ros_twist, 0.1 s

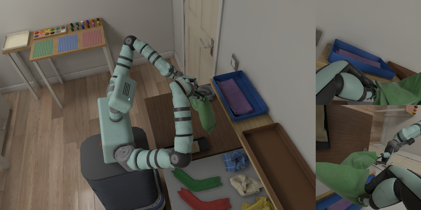R 489 -121 1325, 78 -21 -59, -8 90 -43, 0, tips 15 32 105, 17 42 105, 4 39 105. L 503 36 1210, 3 -97 -25, -100 -3 0, 0, tips 12 -34 105, 17 -42 106, 3 -39 105. Base. Camera 181 -884 2262, 8 64 -76, 97 -22 -9

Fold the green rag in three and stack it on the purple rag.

right_twist: {linear: {x: 0.000, y: -0.030, z: -0.046}, angular: {x: 0.52, y: 0.15, z: -0.47}}
right_gripper: {position: 0.000}
right_thumb: {thumb_x: -0.010, thumb_y: -0.115, thumb_z: 0.040}
right_index: {index_x: 0.007, index_y: 0.110, index_z: 0.036}
right_middle: {middle_x: -0.005, middle_y: 0.096, middle_z: 0.021}
left_twist: {linear: {x: 0.005, y: 0.034, z: 0.101}, angular: {x: 0.68, y: -0.14, z: -0.01}}
left_gripper: {position: 0.000}
left_thumb: {thumb_x: 0.000, thumb_y: 0.000, thumb_z: 0.000}
left_index: {index_x: 0.000, index_y: 0.000, index_z: 0.000}
left_middle: {middle_x: 0.000, middle_y: 0.000, middle_z: 0.000}
cmd_vel: {linear: {x: 0.000, y: 0.000}, angular: {z: 0.00}}
